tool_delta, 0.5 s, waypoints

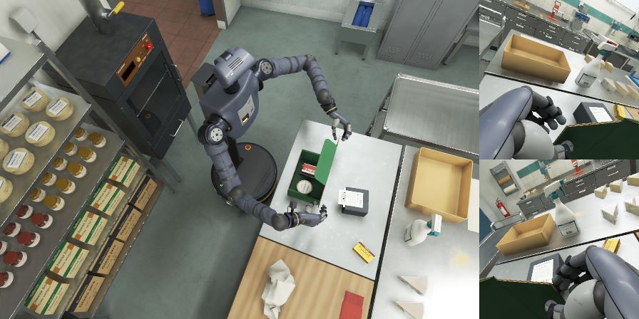R 222 1293 391, 47 50 73, 84 0 -54, 23, tips 15 29 124, 21 67 125, 4 66 125, -12 66 122, -28 68 109. L 365 1292 736, -19 50 -85, -98 0 22, 24, tips 15 -29 124, 21 -67 125, 4 -68 125, -12 -66 122, -28 -68 109. Base. Camera 1483, -10 89 44, 99 11 0

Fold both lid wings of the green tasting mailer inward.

R498498510500500500490t499503500i500495500m500494500r500493500l501493500 L498501510500500500483t501486497i500509499m500506499r500506500l500506500 B500500500
